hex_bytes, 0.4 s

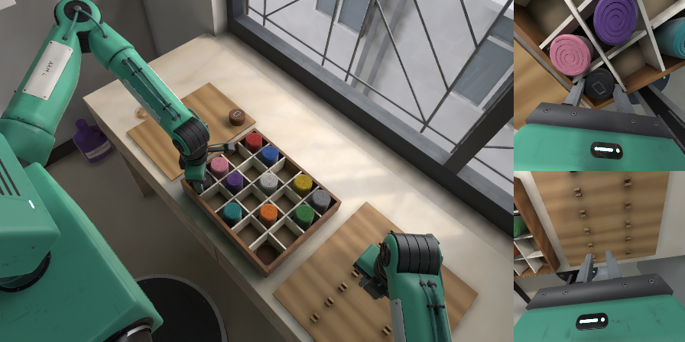R 258 746 180, 0 100 0, 69 0 -72, 25. L -145 875 517, 0 100 0, -4 0 -100, 54. Base. Camera 935, 2 85 53, 100 -2 0

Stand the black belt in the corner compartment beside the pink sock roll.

800800800800800800C6D7F480586F800800800988800800800
